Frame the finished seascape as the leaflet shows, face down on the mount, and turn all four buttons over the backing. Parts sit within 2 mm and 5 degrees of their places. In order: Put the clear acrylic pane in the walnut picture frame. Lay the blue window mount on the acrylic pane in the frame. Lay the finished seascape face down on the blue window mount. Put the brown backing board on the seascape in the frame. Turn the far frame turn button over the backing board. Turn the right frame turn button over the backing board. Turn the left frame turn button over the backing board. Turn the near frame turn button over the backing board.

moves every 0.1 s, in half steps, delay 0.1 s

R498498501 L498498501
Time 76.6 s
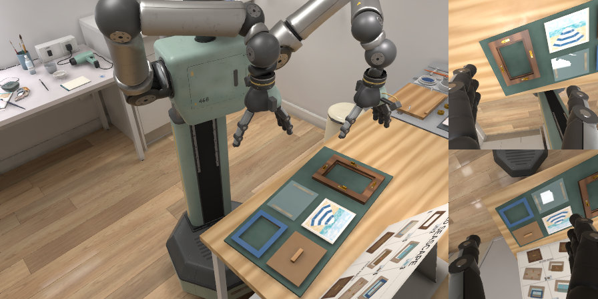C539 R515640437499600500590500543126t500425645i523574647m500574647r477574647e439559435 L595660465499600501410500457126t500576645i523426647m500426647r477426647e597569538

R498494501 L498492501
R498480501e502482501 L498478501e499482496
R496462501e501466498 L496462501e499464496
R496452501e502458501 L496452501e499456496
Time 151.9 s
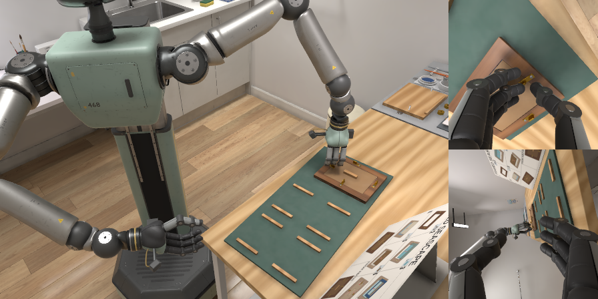C539 R468691398597510521490599500049t500466645i523533647m500533647r477533647e338637402 L585712488500600498514502599007t500519647i523487647m500494643r477487647e542579513

L555494454502588492500m500494503
L563500450503596490500t500498499
L565500450501602490500
L562498452498602491500
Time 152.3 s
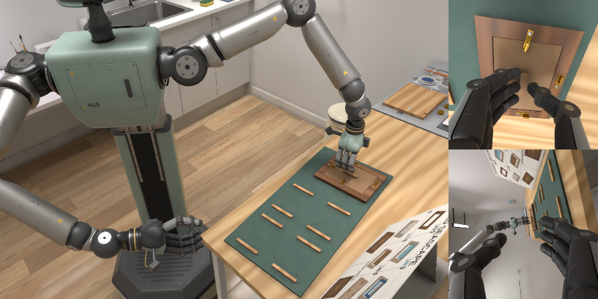C539 R468691398597510521490599500049t500466645i523533647m500533647r477533647e338637402 L598711478504600498573498568009t500515645i523487647m500488647r477487647e545580502

L560496451497600491500
L562498452495600490500
L553498462496584493500
L538498472495562494500
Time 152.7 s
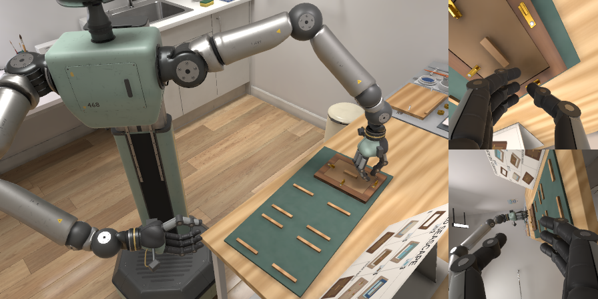C539 R468691398597510521490599500049t500466645i523533647m500533647r477533647e338637402 L612711467505600492600495500009t500514645i523487647m500488647r477487647e548587493

L519498485497534497500
hold
hold
hold
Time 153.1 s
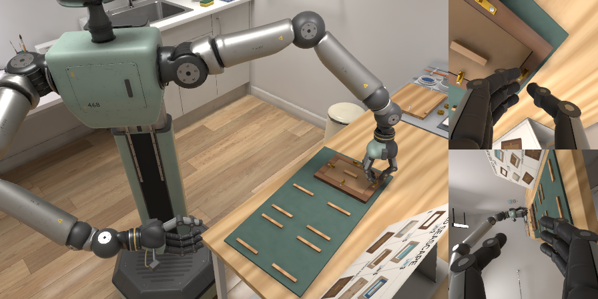C539 R468691398597510521490599500049t500466645i523533647m500533647r477533647e338637402 L616711464504599489597493479009t500514645i523487647m500488647r477487647e549591489

L498508501
L498518501501502498500
L497528503501500498500
L497530503498494499500
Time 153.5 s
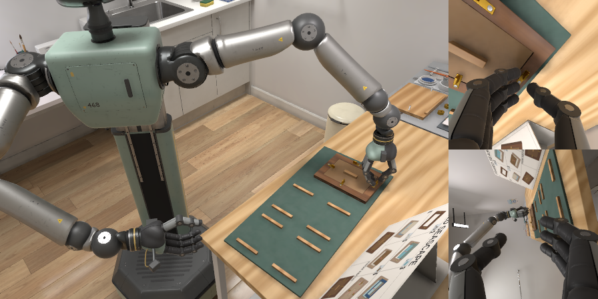C539 R468691398597510521490599500049t500466645i523533647m500533647r477533647e338637402 L616714464505599490597493478009t500514645i523487647m500488647r477487647e550593489

L497522503498476499500
L497512503500458500500
L495510503500448500500
L493508502499442502500i500496501
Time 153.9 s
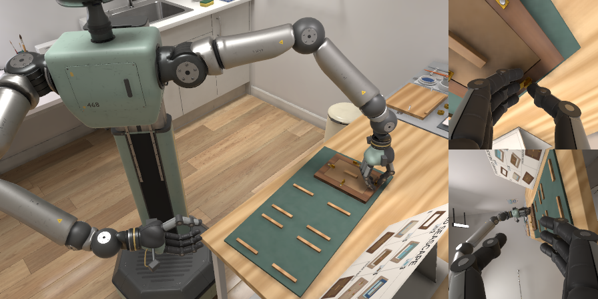C539 R468691398597510521490600500049t500466645i523533647m500533647r477533647e338637402 L616717464508599491600492500010t500515645i523491645m500487646r477487647e550596490

L493508502499444502500i500495502
L491508502499446502500i500494502
L491508502498448499500t500497499i500493502
L491508502498444499500
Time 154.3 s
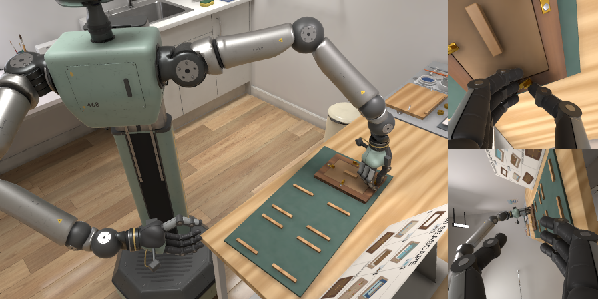C539 R468691398597510521490600500049t500466645i523533647m500533647r477533647e338638402 L615718465511599495592492539012t500516645i523491645m500487646r477487647e550596491

L492508500498442499500i500492503
L492508500499444502500t500496499i500492503
L492508500499446502500i500491503
L492508498498446499500m500502501
